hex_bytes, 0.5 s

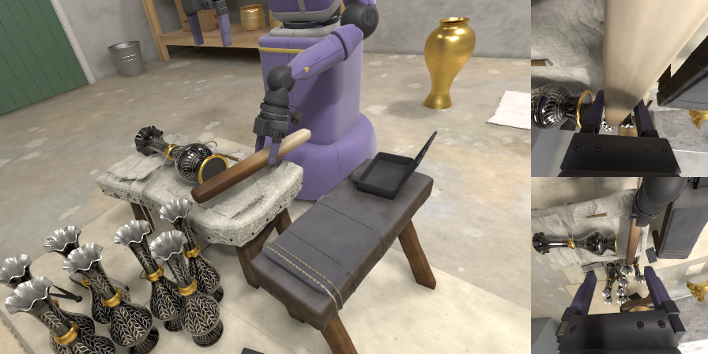R -121 110 648, 0 100 0, 80 0 -60, 68. L -51 380 629, -32 91 -27, 66 0 -75, 39. Camera 699, -8 57 82, 99 13 0

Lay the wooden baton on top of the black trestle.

8008008008008008000006A39B75167558076A6FE8
